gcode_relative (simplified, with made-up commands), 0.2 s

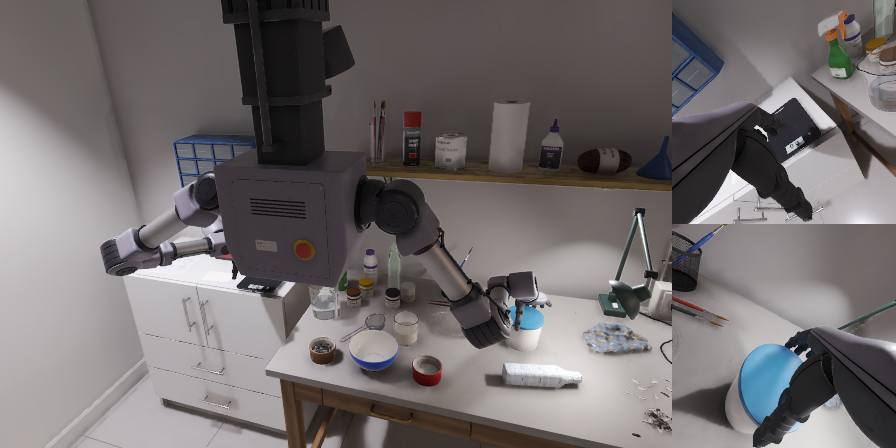R 478 -555 106, 8 -3 -100, 93 -35 9, 96, tips 17 -15 122, 27 115 119, 5 116 120, -18 121 113, -42 114 94. L 379 419 210, 0 0 -100, -100 0 0, 96, tips 15 12 123, 26 -105 124, 5 -106 125, -16 -106 122, -40 -102 103. Base. Camera -808 -386 948, 87 31 -38, 32 -95 -5

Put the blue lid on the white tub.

T1 G91 G1 X0.8 Y-0.2 Z-2.1 A0.7 B2.0 C0.0 S96.0
